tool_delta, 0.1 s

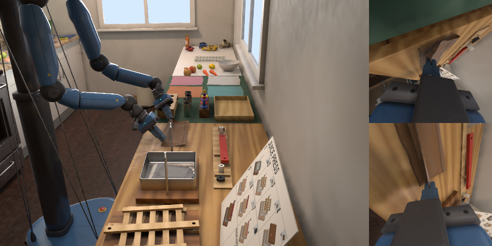R -121 663 1375, 65 75 -8, 75 -66 -10, 2. L -94 663 1620, 37 64 -68, 81 -58 -11, 2. Base. Camera 709, -1 40 92, 100 3 0

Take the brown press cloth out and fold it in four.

R500487507500499500498 L505488506500501500498 B500500500
